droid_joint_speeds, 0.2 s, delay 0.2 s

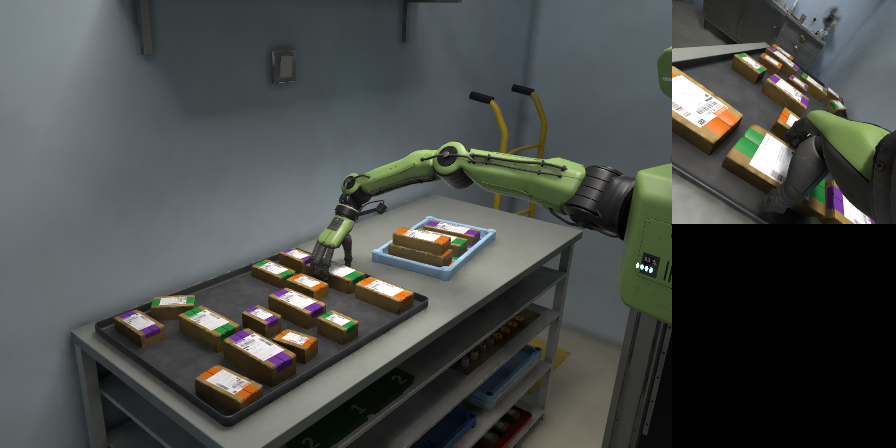R joints -53 96 37 63 84, 321 -706 801, -1 1 -100, 96 27 0, 82, tips 15 -2 124, 21 95 126, 4 95 125, -12 96 121. Torso joints 558. Base. Camera 1111 458 1438, -53 -78 -34, -83 56 2

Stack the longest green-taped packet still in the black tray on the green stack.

[0.00, 0.00, 0.00, 0.00, 0.00, 0.16, 0.000, 0.016, 0.000, 0.000, -0.013, 0.000, 0.000, -0.013, 0.000, 0.000, -0.015, 0.000, 0.000, 0.000, 0.000, 0.00]
